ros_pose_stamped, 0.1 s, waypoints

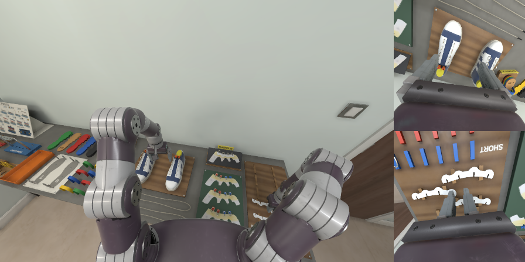R 261 -415 53, -10 2 -99, 11 99 1, 22. L 455 214 251, 0 0 -100, 0 100 0, 94. Base. Camera 25 1 884, 72 2 -69, 2 -100 0
right_pose: {position: {x: 0.2606, y: -0.4151, z: 0.0530}, orientation: {x: -0.056, y: -0.997, z: -0.006, w: 0.052}}
right_gripper: {position: 0.0218}
left_pose: {position: {x: 0.4548, y: 0.2136, z: 0.2508}, orientation: {x: 0.000, y: -1.000, z: 0.000, w: 0.001}}
left_gripper: {position: 0.0940}
base: {forward: 0.0000, left: 0.0000, turn_left: 0.000}

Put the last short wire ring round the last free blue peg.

right_pose: {position: {x: 0.2085, y: -0.4748, z: 0.0509}, orientation: {x: -0.053, y: -0.997, z: -0.001, w: 0.059}}
left_pose: {position: {x: 0.4547, y: 0.2141, z: 0.2507}, orientation: {x: 0.000, y: -1.000, z: 0.000, w: 0.000}}
base: {forward: 0.0001, left: 0.0001, turn_left: 0.000}
